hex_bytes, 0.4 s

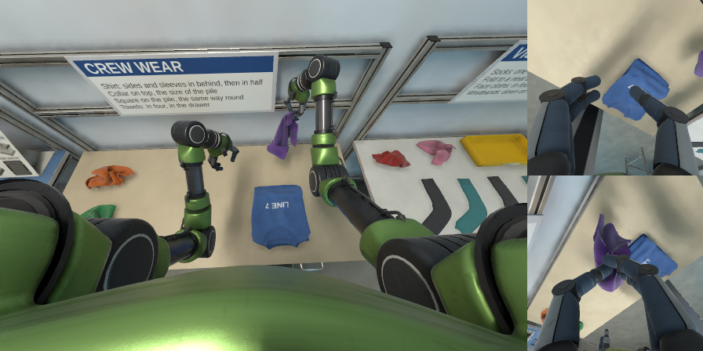R 133 563 586, 0 100 0, 74 0 -67, 0, tips 0 -11 141, 12 -8 142, -12 5 146. L -155 619 374, 0 100 0, 84 0 54, 41, tips 0 29 146, 12 -28 146, -12 -29 146. Base. Head 3 63. Camera 1820, 0 89 45, 100 0 0

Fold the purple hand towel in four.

81E81480D800800800FFF8008008008008008008008008007FA81B7FF800800800AD78008008008008008008008008007588F980D800800
